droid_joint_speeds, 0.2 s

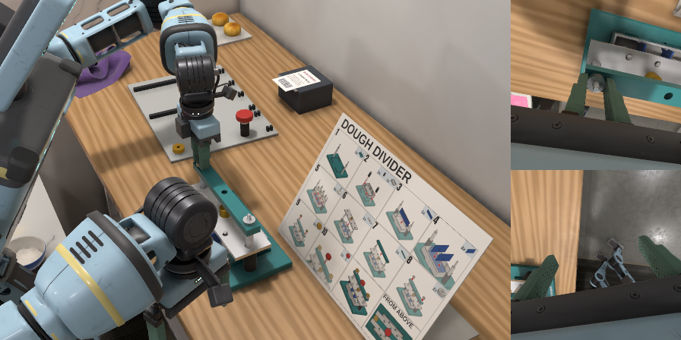R joints 140 64 -92 104 -76 105 -98, 468 -363 1058, 0 0 -100, -64 -77 0, 110. L joints 137 37 -100 117 104 -85 107, 433 138 974, 0 0 -100, 50 -87 0, 23. Torso joints 385. Base. Camera 577 -953 1789, -2 79 -61, 100 2 -1

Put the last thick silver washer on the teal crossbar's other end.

[0.00, 0.00, 0.00, 0.00, 0.00, 0.00, 0.00, 0.00, 0.00, 0.00, 0.00, 0.00, 0.00, 0.00, 0.00, 0.62, 0.000, 0.000, 0.000, 0.00]
